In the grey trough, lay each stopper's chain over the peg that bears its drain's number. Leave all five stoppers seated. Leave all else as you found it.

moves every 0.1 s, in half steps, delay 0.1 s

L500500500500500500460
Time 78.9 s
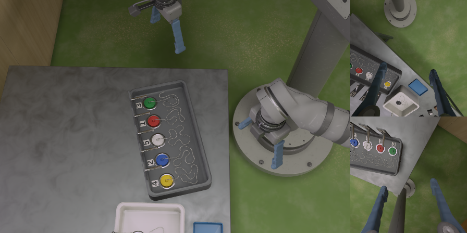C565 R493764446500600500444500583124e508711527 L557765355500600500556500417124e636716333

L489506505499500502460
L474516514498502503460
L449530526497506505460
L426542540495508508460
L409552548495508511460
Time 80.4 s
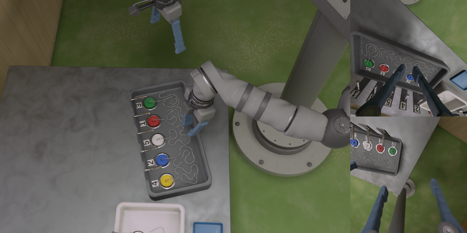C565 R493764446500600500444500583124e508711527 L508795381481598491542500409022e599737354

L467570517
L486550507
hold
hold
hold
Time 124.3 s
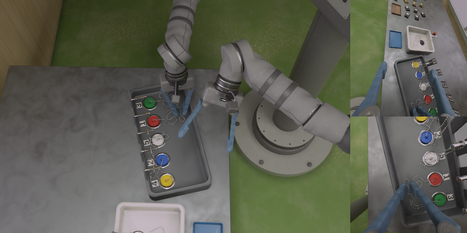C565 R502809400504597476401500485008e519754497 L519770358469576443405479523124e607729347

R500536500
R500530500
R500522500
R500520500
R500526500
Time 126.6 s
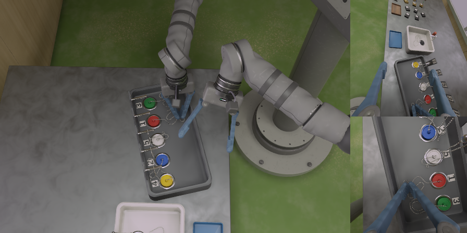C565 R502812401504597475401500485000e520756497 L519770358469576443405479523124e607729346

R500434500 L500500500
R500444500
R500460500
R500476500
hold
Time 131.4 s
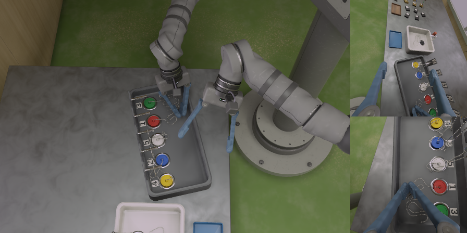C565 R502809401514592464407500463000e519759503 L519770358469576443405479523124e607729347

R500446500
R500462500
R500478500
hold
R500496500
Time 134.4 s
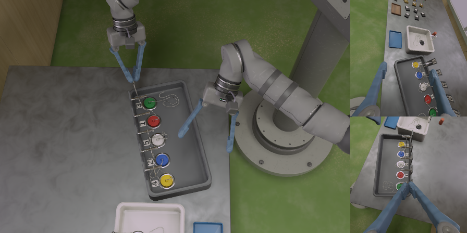C565 R468773410504589454408485463000e512739506 L519770358469576443405479523124e607729346

R513588502
R510572499
R507552500500500500514
R503528499
R503514499
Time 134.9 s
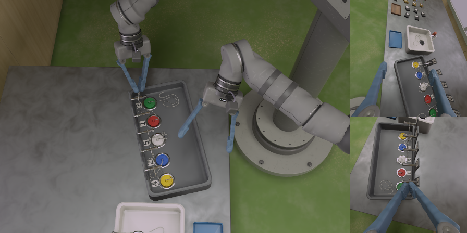C565 R470788410504589454408485463000e513747508 L519770358469576443405479523124e607729346

hold
hold
hold
hold
hold
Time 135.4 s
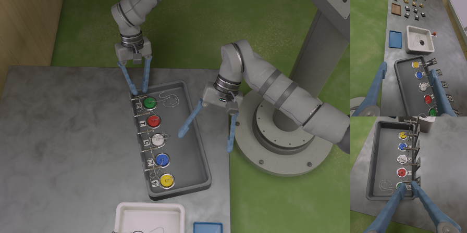C565 R470788410504589454408485463014e514748508 L519770358469576443405479523124e607729346

hold
hold
hold
hold
hold
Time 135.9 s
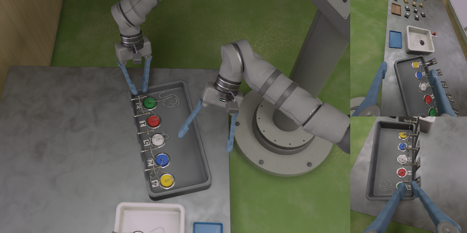C565 R470788410504589454408485463014e514748508 L519770358469576443405479523124e607729346

hold
hold
hold
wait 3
R520496506504504501500
R546496514511510502526
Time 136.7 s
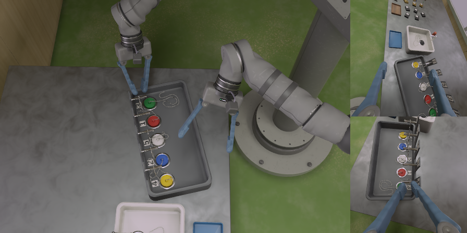C565 R470788410504589454408485464014e513748508 L519770358469576443405479523124e607729346

R579506521519516503500
R601524525527522503500
R599554524528522501500
R582578521523520501500
R552584512517512499500
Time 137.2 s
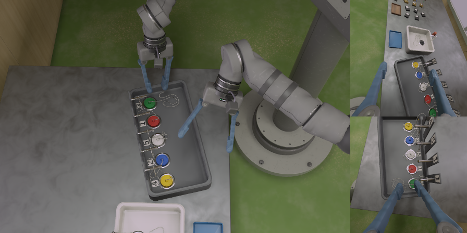C565 R488793415496595468404487474040e513750514 L519770358469576443405479523124e607729346

R527572506
R511544502
hold
hold
hold
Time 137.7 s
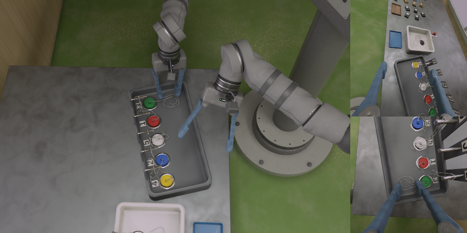C565 R493804416495596474403489477040e515754514 L519770358469576443405479523124e607729346

R500518500
R500532500
R500540500
R501532498
R507520493
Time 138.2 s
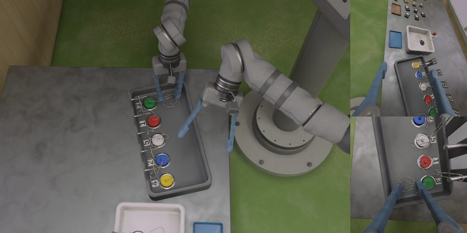C565 R493810416495596474403489477040e516757513 L519770358469576443405479523124e607729346

R515510484
R519504474
R520502463
R515502455
R510500452
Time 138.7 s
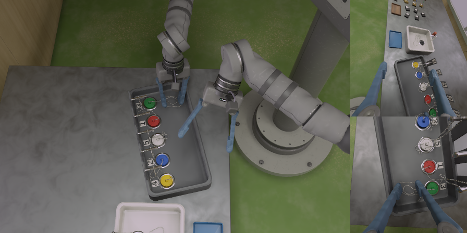C565 R496811410495596474403489477040e517757508 L519770358469576443405479523124e607729347

R504500450
R499500451
R497502457
R496500466
R497486479
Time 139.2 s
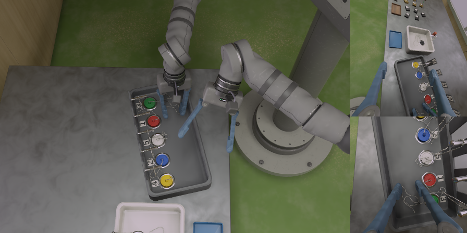C565 R496811400496597474403490477040e520756498 L519770358469576443405479523124e607729347

R497474491
R499462497
R500462500
R500474500
hold
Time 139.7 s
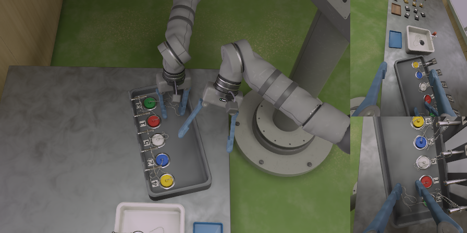C565 R496805399495596474403489477040e519753497 L519770358469576443405479523124e607729346

hold
hold
R509504508502498494478
R519510515503494488500
R525512521504492483500
R524512518504492483500
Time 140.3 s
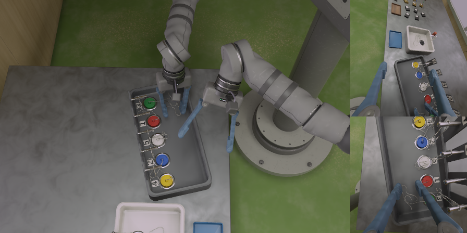C565 R498805400498597475403492476040e518753497 L519770358469576443405479523124e607729346

R516508513
R507506507502498494500
hold
hold
hold
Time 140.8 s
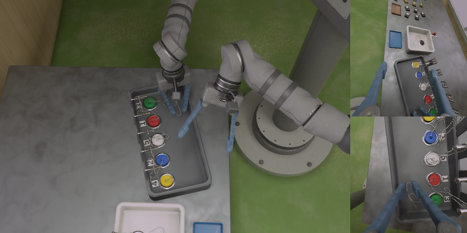C565 R501807403507597476404500473018e518754498 L519770358469576443405479523124e607729346

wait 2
R502512501
R502524501
R502534501
R500534500500500500491
R500526500
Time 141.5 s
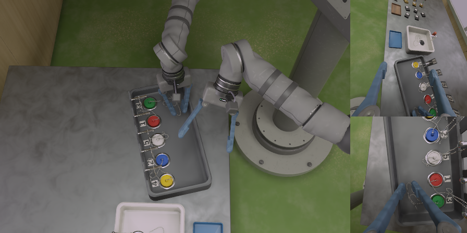C565 R501811403507597476404500473018e519756498 L519770358469576443405479523124e607729346

R500518500
R500512500
R500510500
R500512500
R500514500
R500518500
R500524500
R500528500
R500534500500500500495
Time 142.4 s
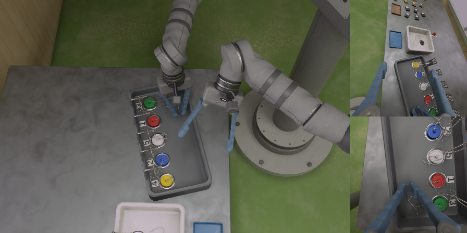C565 R501813403507597476404500473008e520757498 L520769358469576443405479523124e607729346

R500536500
hold
R500538500
R499538502
hold
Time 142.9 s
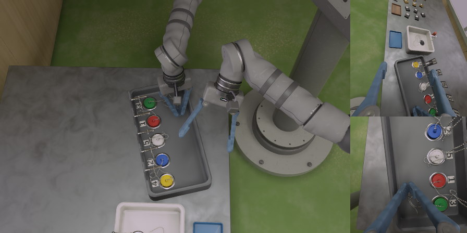C565 R501813403506597476404499473000e520757498 L520769358469576443405479523124e607729346

R499540502
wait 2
R499528502
R499516502
R499494502
R499470502
R499446502
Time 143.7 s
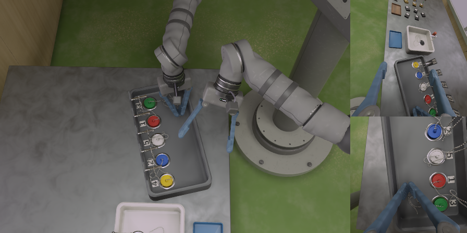C565 R501812403506597476404500473000e519757499 L519770358469576443405479523124e607729346

R500434500
R498446499
R500460500
hold
hold
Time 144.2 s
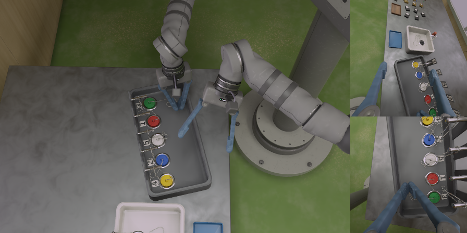C565 R501802403506597476404500473000e517752499 L519770358469576443405479523124e607729347

R500498500
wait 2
R498486499499500502500
R495468497495500504500
R491442499490500508500
R487424498488500511500
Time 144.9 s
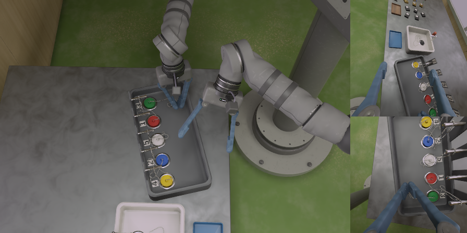C565 R501799403506597475404499473000e517750499 L519770358469576443405479523124e607729346

R479408498486500515500
R472400499483500515500
R460400500482500517500e486474524
R447406501481500518500
R435418498482500517500
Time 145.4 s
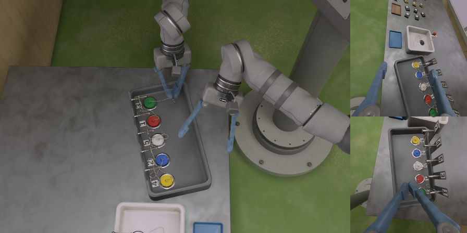C565 R494778403494593463405484474000e513743505 L519770358469576443405479523124e607729346

R425432491483500515500
R432458487489500509500
R458480487
hold
hold
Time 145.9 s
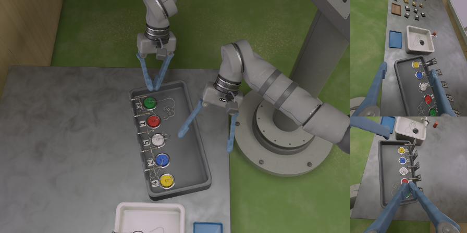C565 R482767401487588455407474475000e512740505 L519770358469576443405479523124e607729346

hold
R503510502508492505508 L510500488
R508520503517482514500 L524500475
R512526503524476518500 L545500453
R514530504527474520500 L561500437
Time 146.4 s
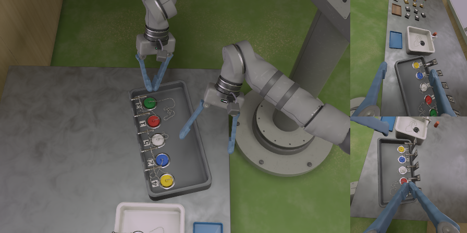C565 R482769401486590459410471468000e513739503 L522770355469576443405479523124e611729344

R513530506529472521500 L573500426
R513530506528472523500 L576502421
R514530504526472522500 L576500421
R514530504527472520500 L571500425
R511530505527472520500 L557500439
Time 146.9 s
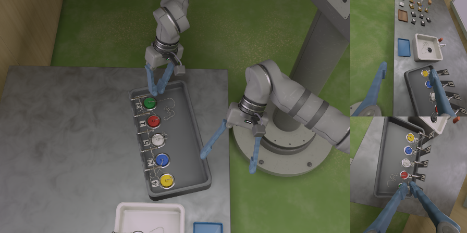C565 R485775402477594474424466444006e514738497 L537770339469576443405479524124e632730335

R511528505529472521500 L541500455
R511530505529472521500 L523500477
R512530503529472521500
R512530503526472522500
R511530505526474522500 L501500498
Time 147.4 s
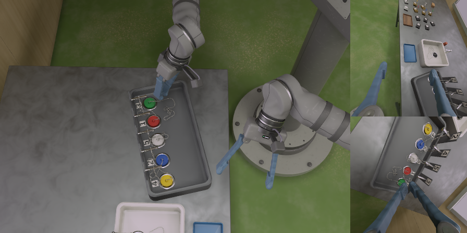C565 R488782403466593488444470423006e516738492 L544770332469576443405479524124e639730333

R513530506527474520500
R512528503527474520500
R512528503527472520500 L500500500
R512530503526472522500
R512532503526472522500
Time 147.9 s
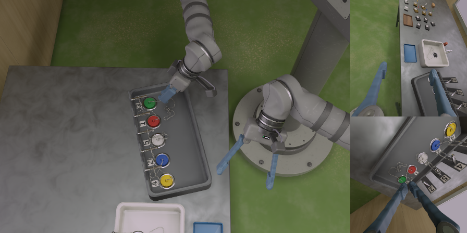C565 R490788404453588498466480408006e519740488 L544770332469576443405479523124e639730333

R509530504528472523500
R508530503529472521500
R508530503527474520500
R508538503521480516500
R508548503512486510500
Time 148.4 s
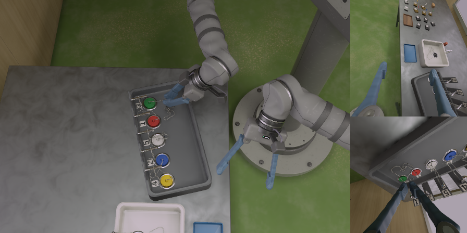C565 R492795405439579504488496401006e521744485 L544770332469576443405479523124e639730333

R507554500507492504500
R504552501
R502536501
hold
R500504500
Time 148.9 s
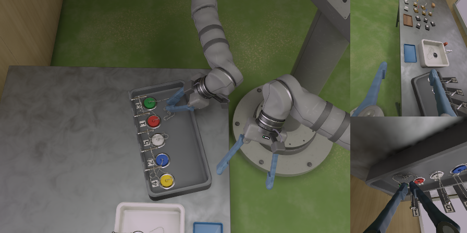C565 R493805405436577505493500400006e523749484 L544770332469576443405479523124e639730333

hold
hold
R500512500
R500524500
R500530500
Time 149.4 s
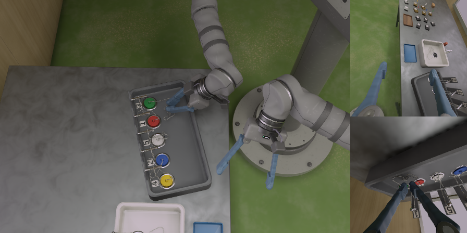C565 R493806405436577505493500400006e523749484 L544770332469576443405479523124e639730333

R500528500
R500522500
R500516500
R497510501
R499506502
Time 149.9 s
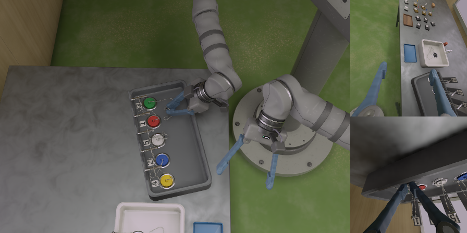C565 R493811405436577505493500400006e524752484 L544770332469576443405479523124e639730333

R498506503
R497506505
R497506505
R498506503500500500495
R499508502
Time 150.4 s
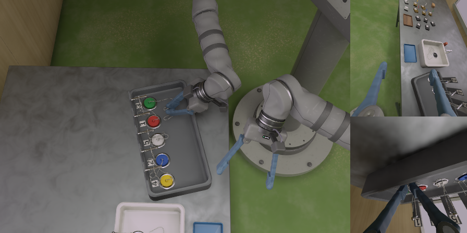C565 R493812405436577504493500400006e524752485 L544770332469576443405479523124e639730333

hold
R499510502
hold
R500510500
R500512500
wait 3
R500498500
R500482500
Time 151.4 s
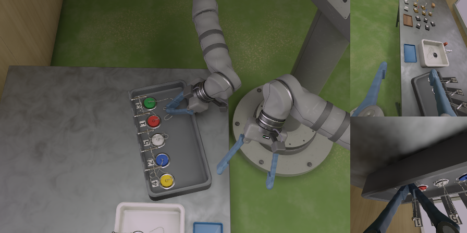C565 R493812406436576504493500400000e524752485 L544769332469576443405479523124e639730333

R500456500
R500436500
R500438500
R500452500
R500472500
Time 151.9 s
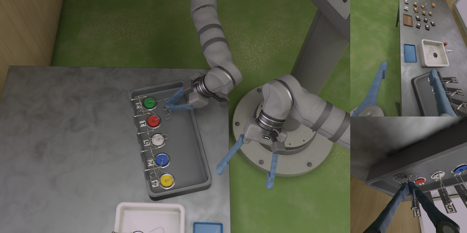C565 R493802406436577504493499400000e522747485 L544770332469576443405479523124e639730333

R498486499
hold
hold
hold
R497484501499500502500
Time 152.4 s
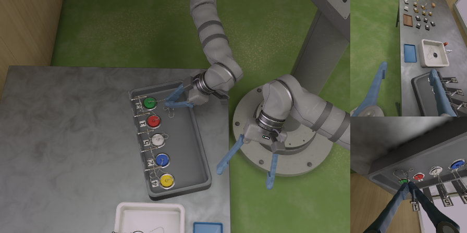C565 R493800406436577504493500400000e522746485 L544770332469576443405479523124e639730333

R497466501498500503500
R493440500497500505500
R490420501497500505500
R481402500494500506500
R476396501493500507500
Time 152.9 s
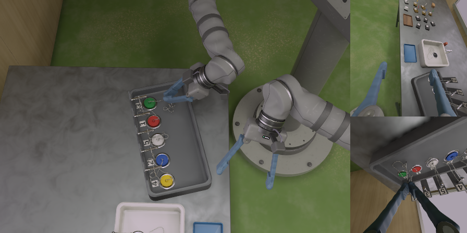C565 R491789406434575503493497400000e520742486 L544770332469576443405479523124e639730333

R461398501493502507500
R447404501493502507500
R430426490494500506500
R422448477495500504500
R419472463
